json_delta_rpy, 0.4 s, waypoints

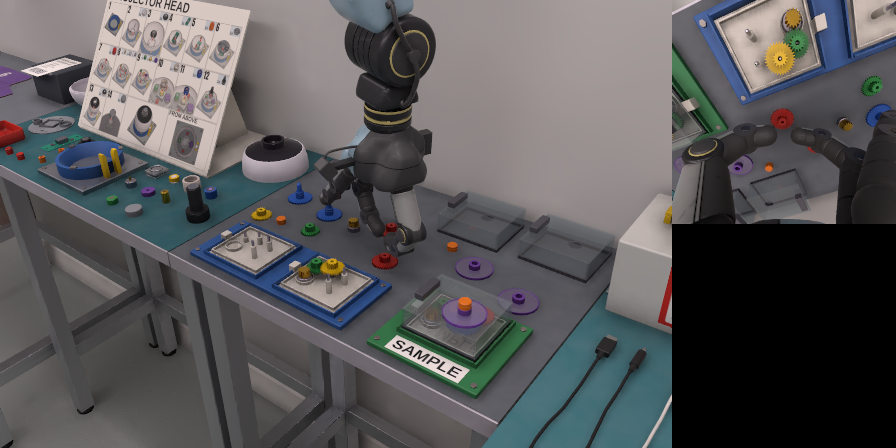R 461 -480 839, 3 4 -100, 73 68 5, 16, tips 0 -21 158, 30 123 159, 0 18 160, -30 124 157. Camera -315 -661 1348, 81 26 -52, 28 -96 -5

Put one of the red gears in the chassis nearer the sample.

{"arm": {"position": {"x": -0.5, "y": 0.2, "z": -28.4}, "rotation": {"roll": -0.4, "pitch": -0.3, "yaw": 0.0}, "thumb": {"thumb_x": 0.0, "thumb_y": -0.2, "thumb_z": 0.1}, "index": {"index_x": 0.0, "index_y": 2.2, "index_z": -2.3}, "middle": {"middle_x": 0.0, "middle_y": 0.1, "middle_z": -0.1}, "ring": {"ring_x": 0.0, "ring_y": 0.3, "ring_z": -0.3}}}
